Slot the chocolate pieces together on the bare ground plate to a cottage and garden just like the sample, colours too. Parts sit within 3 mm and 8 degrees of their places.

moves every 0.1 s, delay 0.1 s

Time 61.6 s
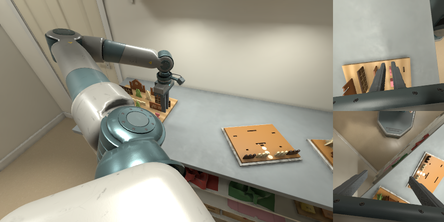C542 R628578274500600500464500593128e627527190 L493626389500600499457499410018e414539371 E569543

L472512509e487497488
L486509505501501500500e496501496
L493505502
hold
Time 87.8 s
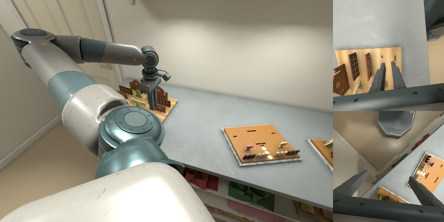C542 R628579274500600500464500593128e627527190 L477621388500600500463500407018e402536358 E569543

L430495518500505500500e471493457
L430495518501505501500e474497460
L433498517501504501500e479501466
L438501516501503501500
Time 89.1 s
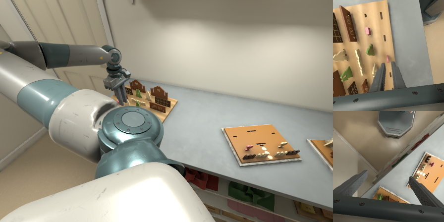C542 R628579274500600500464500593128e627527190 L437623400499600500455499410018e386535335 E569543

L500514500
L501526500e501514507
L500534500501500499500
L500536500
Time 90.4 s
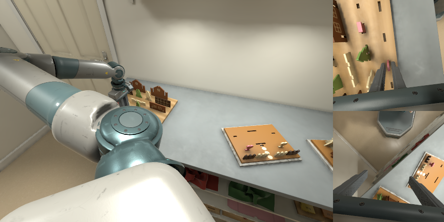C542 R628579274500600500464500593128e627527190 L438642400500600500455500410018e387542339 E569543

hold
hold
hold
L499495498
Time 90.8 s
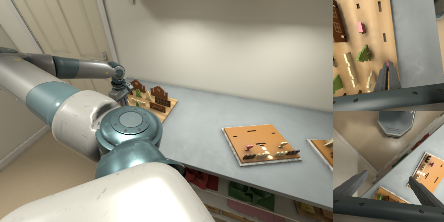C542 R628579274500600500464500593128e627527190 L438642400500600500455500410005e387542339 E569543

L499489498e499499498
L503480497e499496497
L510472495e500491498
L525471491500499500500e504490505
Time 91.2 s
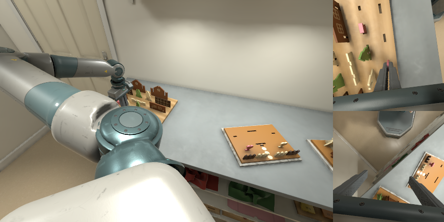C542 R628579274500600500464500593128e627527190 L438638400500600500455500411005e387542338 E569543

L542476486500497500500e510491515
L556485482500496500500e515497525
L564492479500496500500e519501532
L567496478500495500500e524504538
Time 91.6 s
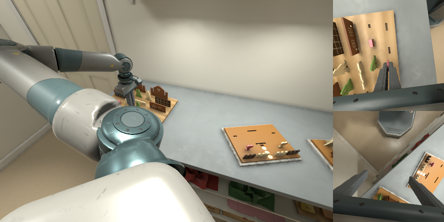C542 R629578274500600500464500593128e627527190 L452631396499600500458500409005e389538342 E569543

L567498477500495499500e529505541
L567498477500494499500e532509543
L567498477500494499500e536511545
L567498477500494499500e543513547
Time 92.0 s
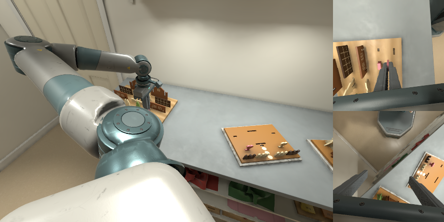C542 R628579274500600500464500593128e627527190 L474630389499600501464500407005e398540354 E569543

L567498477500494500500e546514548
L567499477499493500500e551516548
L567498477500493499500
L567498477500493499500
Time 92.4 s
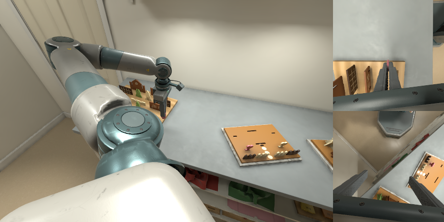C542 R628579274500600500464500593128e627527190 L496630382499600500471500404005e412544369 E569543

L567498477500492499500
L567499477500492500500
L568498478500492500500
L568499478500492500500
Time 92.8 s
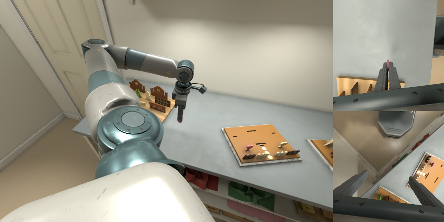C542 R628579274500600500464500593128e627527190 L518630375499600500479500402005e432550383 E569543

L568498477500492499500
L567498477500493499500
L567498477500493499500
L567498477500493499500e577512510
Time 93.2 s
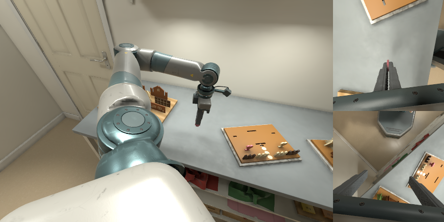C542 R628579274500600500464500593128e627527190 L540630368499600500488500401005e457556392 E569543

L567498477500493499500
L567498477501493499500
L567498477501493500500
L567498477501493500500
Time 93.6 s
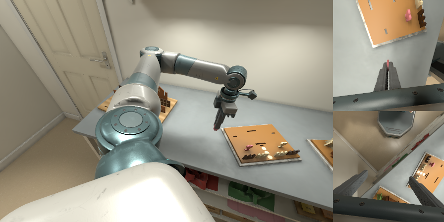C542 R628579274500600500464500593128e626527190 L563630361500600500496500400005e482560395 E569543

L567498478500494499500
L567498478500494499500
L567498477500494499500e570504480
L567499477501495499500e568502477
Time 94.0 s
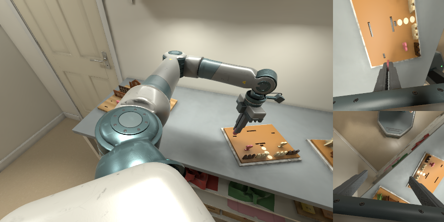C542 R628579274500600500464500593128e626527190 L585630354499600499503499400005e505563392 E569543

L567501477501495499500
L562505479501496499500
L553510482500497499500
L538514487500498499500
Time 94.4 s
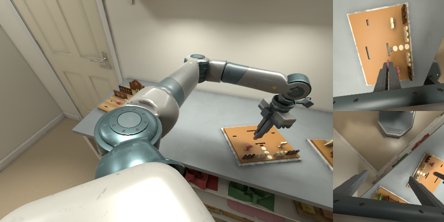C542 R627579274500600500464500593128e626527190 L606631348499600500509500400005e527564384 E569543

L521517492
L508514496
hold
hold
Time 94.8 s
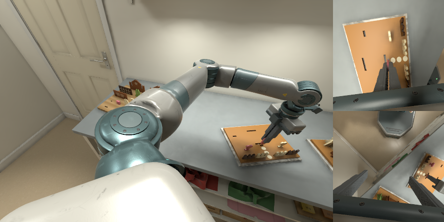C542 R627579274500600500464500593128e626527190 L614636345499600500510500401005e535567379 E569543

L500500499
hold
hold
hold
L499500499
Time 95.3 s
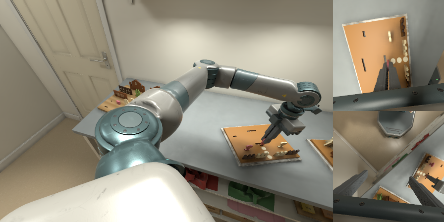C542 R627579274500600500464500593128e626527190 L614636345500600500510500401005e535567379 E569543

L499502498
L499504498
L499505499
L499506499
L499506499
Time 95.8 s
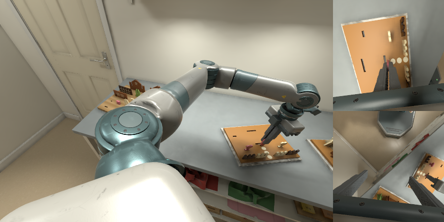C542 R627579274500600500464500593128e626527190 L614638345500600500510500401005e536568378 E569543

L499507499
L500506499
L500504499
hold
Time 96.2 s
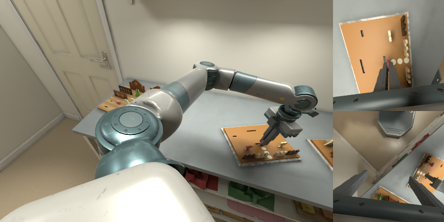C542 R627579274500600500464500593128e626527190 L614640345500600500510500401005e535569378 E569543

hold
L499500499500500500513
hold
hold
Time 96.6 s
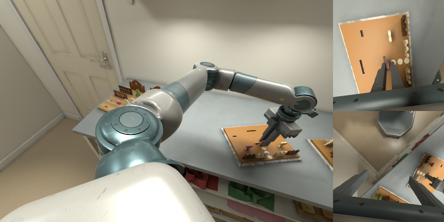C542 R627579274500600500464500593128e626527190 L614641345500600500510500400018e536569378 E569543

hold
L499493498
L499483498
L495472501500499500500
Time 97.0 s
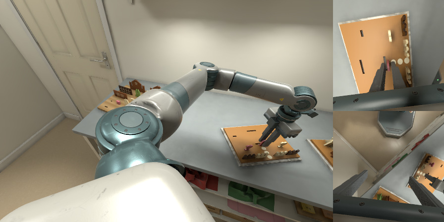C542 R627579274500600500464500593128e626527190 L614640345500600500510500401018e535569378 E569543

L487463507500497500500
L473464515500493500500
L458471524500488500500
L446481530500484500500
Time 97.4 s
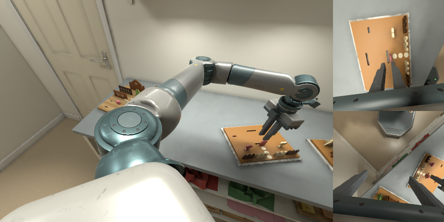C542 R627579274500600500464500593128e626527190 L609630348500600500514500401018e532565381 E569543

L440488534500481500500
L438492535500479501500
L439493534500477501500e439493519
L441494533500476501500e438492516
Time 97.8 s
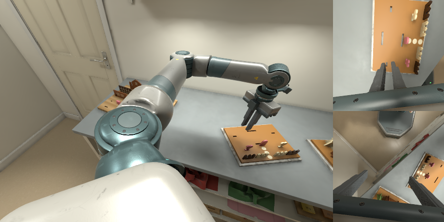C542 R627579274500600500464500593128e626527190 L590626359501600500535499406018e513562389 E569543

L443494532500476501500e441493512
L445494531500475501500e442493509
L447494530500475501500
L449495529500475500500
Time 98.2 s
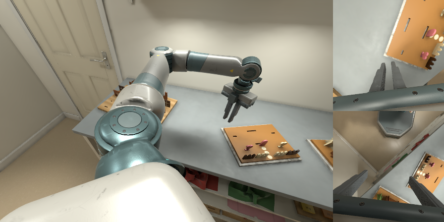C542 R628579274500600500464500593128e626527190 L572624370500600500560499420018e492560394 E569543

L450495527500476500500
L451495527500476501500
L452495526500476501500
L453495526500475501500
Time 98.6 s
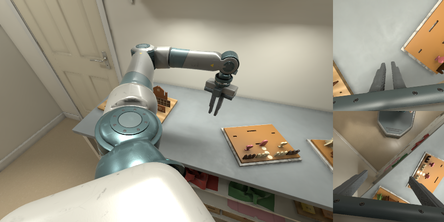C542 R628578274500600500464500593128e626527190 L556623380500600499580499439018e474557395 E569543

L454495526500475500500
L454495526500475500500
L454495525500476500500
L455495525500476501500
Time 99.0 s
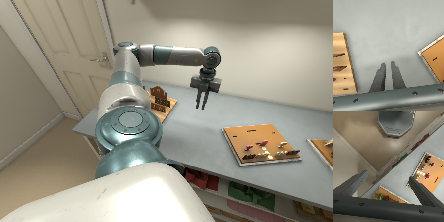C542 R628579274500600500464500593128e627527190 L541622389501600499593499464018e457555392 E569543

L455495525501476501500
L455495525501475501500
L455495525501475500500
L454495526500475500500
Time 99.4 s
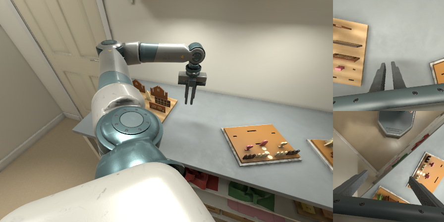C542 R628579274500600500464500593128e627527190 L526620397500600500600500491018e443552388 E569543

L454495526500475500500e466497485
L454494526500475500500e469496484
L454494526500476500500e470498484
L453495526500476501500
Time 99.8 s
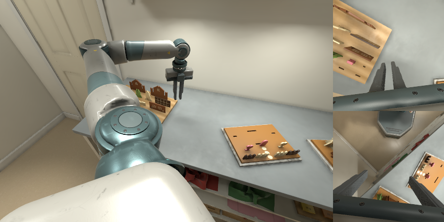C542 R628578274500600500464500593128e627527190 L512619406501600499598499520018e431550383 E569543

L452495527500476501500
L451495527501475501500
L449495529501475500500
L448494529501475500500
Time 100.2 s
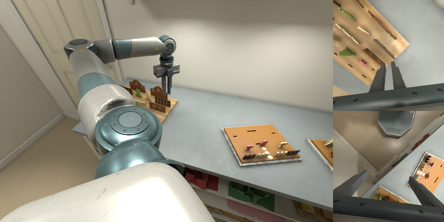C542 R628579274500600500464500593128e627527190 L496618416500600499589500546018e421548377 E569543

L446494530500476500500e480497485
L444494532500476501500e482498486
L441494533500476501500e485500488
L440494535501476501500
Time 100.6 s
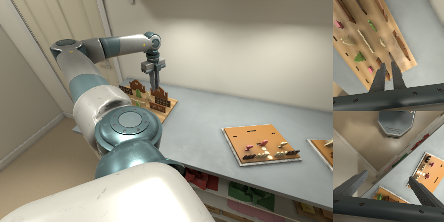C542 R628579274500600500464500593128e627527190 L479617426501600499573500569018e414547372 E569543

L438495535501478500500
L441497533501480500500
L445500530501483500500
L455504525501487501500
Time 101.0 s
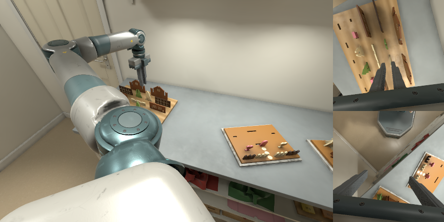C542 R628579274500600500464500593128e627527190 L459616438501600499553500585018e410546368 E569543

L467509518501492501500e502503502
L481510511e503505503
L491507505501498501500
L496502501
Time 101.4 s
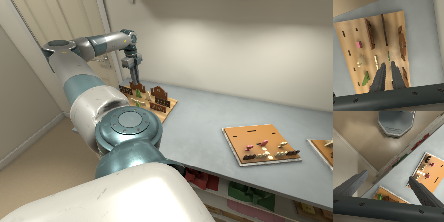C542 R628579273500600500464500593128e627527189 L449619444501600500545500589018e410546368 E569543

hold
L499499498500500500500
hold
hold
hold
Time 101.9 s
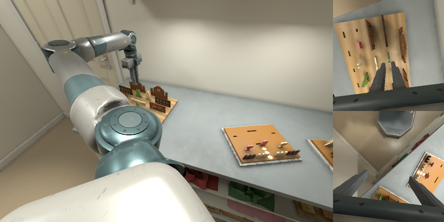C542 R628579274500600500464500593128e627527190 L448619444500600500545500590018e410546368 E569543

hold
L500498498
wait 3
L500505499
L501514499
L502525499
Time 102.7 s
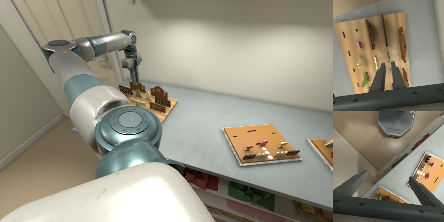C542 R628579274500600500464500593128e627527190 L448619444500600500545500590018e410547368 E569543

L502532500
L501534499e505510505
L500532499
L499526499
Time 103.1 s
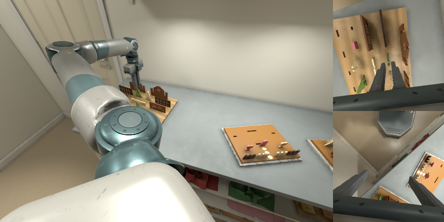C542 R628579274500600500464500593128e627527190 L449629444500600500545500589018e411548369 E569543

L499518499
L500510498
hold
hold
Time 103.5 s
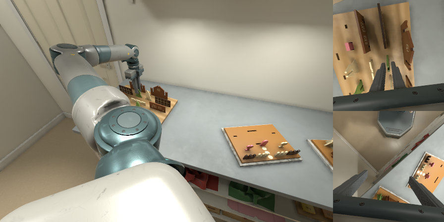C542 R628578273500600500464500593128e627527189 L449636444500600500545500589018e412550370 E569543

L499499499
hold
hold
L500498499501501500482
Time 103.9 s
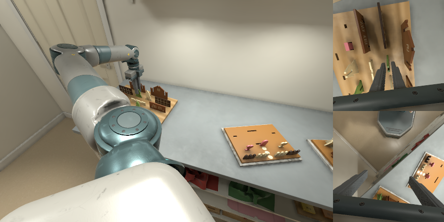C542 R628578273500600500464500593128e627527190 L449637444500600500545500589018e412550370 E569543

hold
hold
hold
L499495498
L499489498
